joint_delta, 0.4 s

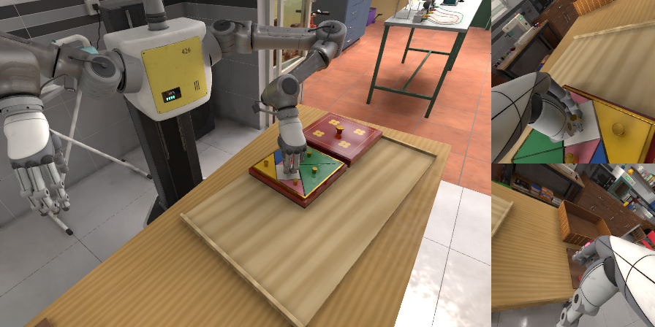R joints 45 131 -44 126 -85 51 -130, 414 -456 242, 0 0 -100, 93 -37 0, 104, tips 9 -10 133, 25 112 135, 6 113 135, -11 113 131. L joints 76 57 -87 131 39 -61 76, 563 70 59, 0 -1 -100, -87 49 -1, 5, tips 17 -39 134, 26 -60 136, 6 -60 135, -11 -46 62. Torso joints 600. Camera 976 -447 609, -59 50 -63, 67 74 -5

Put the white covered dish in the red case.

R499499501500500501500500i500500500m500500500 L494498499497493501501503t500501500i500499500m500498500r500500500
